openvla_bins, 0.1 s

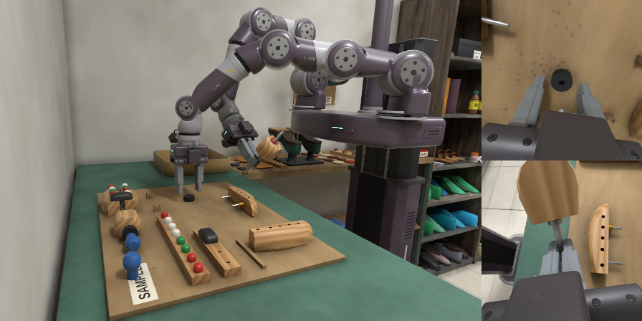R 39 2 892, 43 81 -39, -76 10 -64, 7. L -147 76 878, -4 98 19, -87 6 -48, 45. Base. Camera 298, 3 -98 -19

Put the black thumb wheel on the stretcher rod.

128 128 128 128 128 128 0 128 130 128 128 128 128 123 128 128 128
